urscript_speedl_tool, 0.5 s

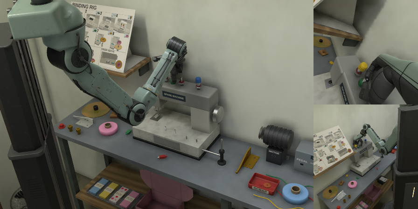R 5 904 1727, 0 100 4, -2 -4 100, 4, tips 22 38 129, 24 71 131, 8 53 89, -13 49 80. Base. Camera 1205, -4 52 86, 100 9 0

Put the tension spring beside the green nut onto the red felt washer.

speedl(in_tool([0.000, 0.000, 0.000, 0.00, 0.00, 0.00]), a=5)
rq_move(255)
set_thumb([0.002, 0.007, -0.004])
set_index([0.002, -0.006, -0.004])
set_middle([0.000, 0.000, -0.008])
set_ring([0.000, 0.000, -0.008])
set_base([0.000, 0.000, 0.000])
